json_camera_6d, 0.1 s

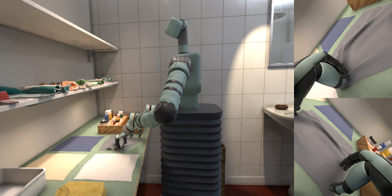R -78 253 1218, -1 99 15, -94 -6 32, 44, tips 12 11 105, 18 68 106, 3 67 106. L -148 292 1048, 2 99 14, 96 2 -29, 0, tips 14 -36 102, 17 -47 104, 4 -46 104. Base. Camera 438, -4 -99 -14
{"right": {"position": [-0.078, 0.253, 1.218], "rotation": [-0.329, 0.142, -0.934, -0.944, -0.057, 0.324], "gripper": 0.044, "thumb": [0.012, 0.011, 0.105], "index": [0.018, 0.068, 0.106], "middle": [0.003, 0.067, 0.106]}, "left": {"position": [-0.148, 0.292, 1.048], "rotation": [0.293, -0.142, 0.946, 0.956, 0.019, -0.293], "gripper": 0.000, "thumb": [0.014, -0.036, 0.102], "index": [0.017, -0.047, 0.104], "middle": [0.004, -0.046, 0.104]}, "base": [0.000, 0.000, 0.000]}

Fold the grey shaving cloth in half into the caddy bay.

{"right": {"position": [-0.076, 0.255, 1.215], "rotation": [-0.346, 0.143, -0.927, -0.938, -0.058, 0.341], "gripper": 0.044, "thumb": [0.012, 0.010, 0.105], "index": [0.018, 0.068, 0.106], "middle": [0.003, 0.068, 0.106]}, "left": {"position": [-0.148, 0.294, 1.048], "rotation": [0.293, -0.141, 0.946, 0.956, 0.018, -0.293], "gripper": 0.000, "thumb": [0.017, -0.062, 0.087], "index": [0.017, -0.028, 0.095], "middle": [0.004, -0.038, 0.100]}, "base": [0.000, 0.000, 0.000]}
